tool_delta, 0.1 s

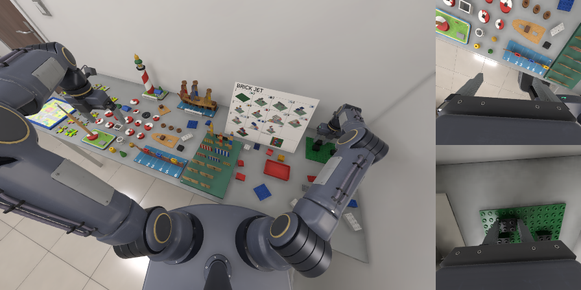R 593 687 495, 0 100 1, 94 0 -33, 40. L -428 408 396, 0 100 0, 100 0 -6, 110. Base. Camera 716, 0 83 56, 100 0 0

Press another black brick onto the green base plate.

R500500499500500500506 L500500500500500500500 B500500500
